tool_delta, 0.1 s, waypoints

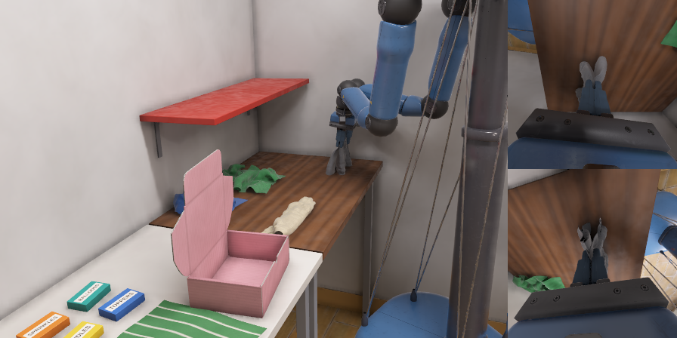R 362 524 1954, -18 98 -3, 89 15 -42, 7. L 322 509 1861, -9 98 16, -90 -15 42, 4. Base. Camera 642, -1 31 95, 100 5 0

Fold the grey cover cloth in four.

R501509501498500501498 L500491501502500501499 B500501500
